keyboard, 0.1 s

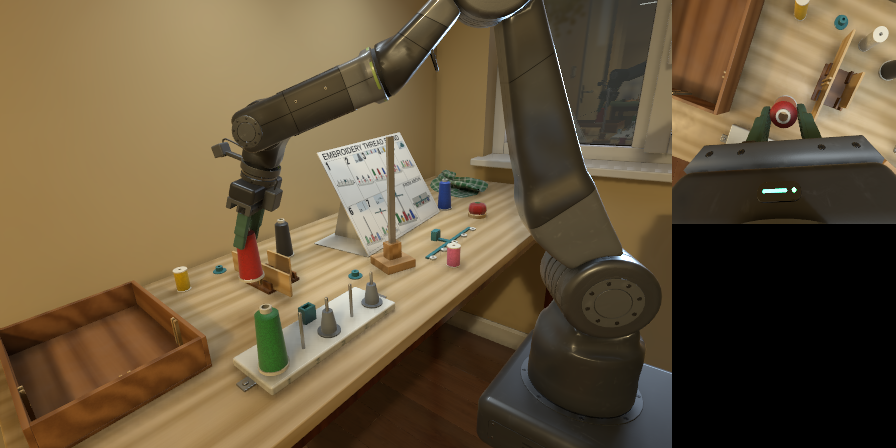R -188 254 688, -34 94 11, 31 0 95, 37. Base. Camera 419, -2 33 94, 100 7 0

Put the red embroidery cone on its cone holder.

> d17 r6 s12 x36
